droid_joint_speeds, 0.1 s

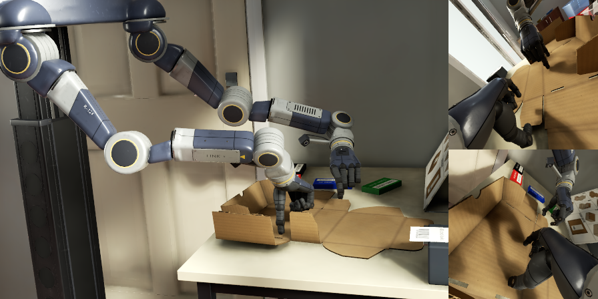R joints -19 47 -13 38 45 -69 -71, 530 111 17, 1 1 -100, 0 100 1, 51, tips 17 0 124, 15 90 125, 6 44 74, -10 40 66, -21 39 60. L joints 36 53 -28 22 81 -82 -107, 582 302 23, 14 -32 -94, -37 86 -35, 39, tips 12 -8 113, 15 -81 112, 6 -44 74, -10 -40 66, -22 -39 60. Torso joints 588. Base. Camera 1124 -1116 498, -52 83 -21, 86 51 -7

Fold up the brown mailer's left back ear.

[0.00, 0.00, 0.00, 0.00, 0.00, 0.00, 0.00, 0.62, 0.000, 0.000, 0.000, 0.000, 0.000, 0.000, 0.000, 0.000, 0.000, 0.000, 0.000, 0.000, 0.000, 0.000, 0.000, 0.06, -0.07, 0.10, 0.14, 0.11, -0.12, 0.01, 0.76, 0.000, 0.000, 0.000, 0.000, 0.000, 0.000, 0.000, 0.000, 0.000, 0.000, 0.000, 0.000, 0.000, 0.000, 0.000, 0.000, 0.000, 0.000, 0.00]
